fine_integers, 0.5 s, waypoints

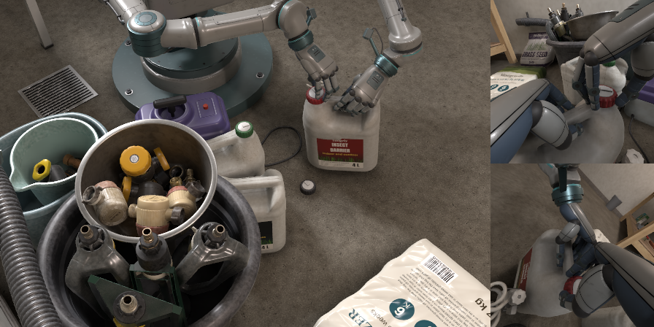R 527 204 282, -1 0 -100, 90 43 -1, 29, tips 16 25 121, 21 65 123, 6 73 124, -12 77 120, -27 65 108. L 571 236 250, -37 -45 -81, -70 71 -8, 12, tips 15 -32 121, 18 -65 123, 1 -52 122, -12 -47 117, -27 -58 107. Camera 1561 -382 1410, -60 21 -77, 39 92 -5
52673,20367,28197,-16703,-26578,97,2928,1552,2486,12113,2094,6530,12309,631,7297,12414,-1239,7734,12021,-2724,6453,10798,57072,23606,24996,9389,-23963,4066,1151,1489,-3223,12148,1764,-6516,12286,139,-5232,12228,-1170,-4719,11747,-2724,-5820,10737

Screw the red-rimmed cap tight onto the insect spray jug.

52645,20349,28396,-16706,-26569,93,2912,1537,2471,12192,2097,7093,12280,343,6738,12125,-1280,6363,11829,-2724,7253,10798,57291,24249,26068,9396,-24091,4056,0,2074,-7091,9777,1923,-3606,11210,471,-4066,11582,-1155,-4635,11704,-2726,-5620,10773
